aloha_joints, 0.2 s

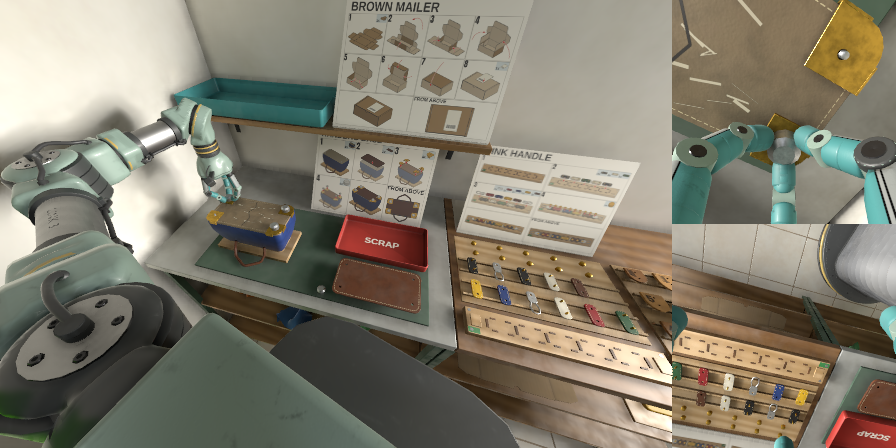R joints 111 72 -81 127 -120 139 96, 330 -347 1117, 0 0 -100, 0 100 0, 142, tips 0 -82 147, 71 41 147, -71 41 147. L joints 82 81 -82 78 -126 110 126, 401 621 956, 0 -1 -100, -96 26 0, 18, tips 0 17 146, 15 -8 146, -15 -9 147. Torso joints 377. Base. Camera 93 42 1412, 59 35 -72, 50 -86 0
[1.436, 1.421, -1.430, 1.358, -2.205, 1.917, 2.192, 0.13, 0.000, 0.017, 0.146, 0.015, -0.008, 0.146, -0.015, -0.009, 0.147, 1.934, 1.265, -1.416, 2.217, -2.100, 2.427, 1.668, 1.00, 0.000, -0.082, 0.147, 0.071, 0.041, 0.147, -0.071, 0.041, 0.147, 0.377, 0.000, 0.000, 0.000]

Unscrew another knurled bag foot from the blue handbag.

[1.437, 1.421, -1.432, 1.356, -2.201, 1.914, 2.488, 0.03, 0.000, 0.014, 0.145, 0.010, -0.006, 0.144, -0.011, -0.006, 0.145, 1.926, 1.267, -1.415, 2.221, -2.099, 2.419, 1.673, 1.00, 0.000, -0.082, 0.147, 0.071, 0.041, 0.147, -0.071, 0.041, 0.147, 0.380, 0.000, 0.000, 0.000]
